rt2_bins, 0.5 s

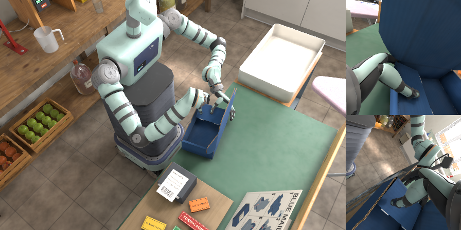R 466 -21 82, 13 3 -99, -23 97 0, 53, tips 13 7 105, 18 72 106, 3 72 106. L 554 -2 61, 25 -86 -45, -90 -37 21, 81, tips 13 7 103, 18 -89 104, 3 -90 105. Base. Camera 884 -719 1175, -38 43 -82, 80 59 -6

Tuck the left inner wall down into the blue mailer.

0 129 128 113 128 128 128 87 128 128 128 128 128 128 128 128 128 129 132 132 112 152 110 0 128 128 128 128 128 128 128 128 128 128 128 128
